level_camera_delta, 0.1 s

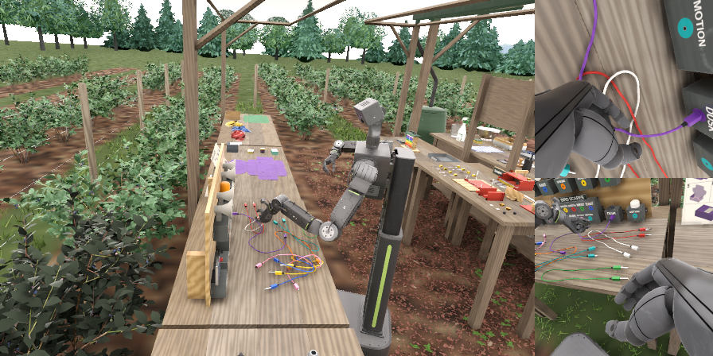R 446 718 2107, 16 65 -74, -98 17 -6, 21, tips 12 23 105, 18 56 105, 3 57 105, -10 57 102, -23 58 92. L -10 859 1705, -52 23 82, 13 -93 35, 12, tips 12 -22 104, 13 -56 105, 5 -36 62, -8 -34 55, -18 -33 50. Base. Camera 1739, 2 35 94, 100 -5 0

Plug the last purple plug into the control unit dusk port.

R500500500500500500501t500500500i500500500m500500500r500500500l500500500 L541494475480525524499t500500500i500500500m500500500r500500499l500500500 B500500500
